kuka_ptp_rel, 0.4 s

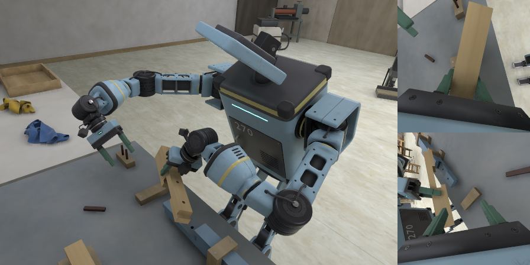R joints 117 40 -92 65 -45 88 -28, 570 -211 176, -26 64 -73, 69 -40 -60, 77. L joints 95 19 -70 111 -116 77 -33, 463 -65 138, 24 -51 -83, -82 35 -46, 44. Torso joints 424. Base. Camera 884 564 742, -57 -65 -50, -77 64 4

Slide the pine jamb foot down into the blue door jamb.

R: PTP_REL {A1 4.83, A2 1.24, A3 -3.48, A4 0.15, A5 -9.50, A6 -6.01, A7 -6.15}
L: PTP_REL {A1 -1.16, A2 2.19, A3 1.32, A4 6.33, A5 5.03, A6 8.27, A7 16.38}
L: GRIP(33.8)
SET_torso({t1 -0.8})
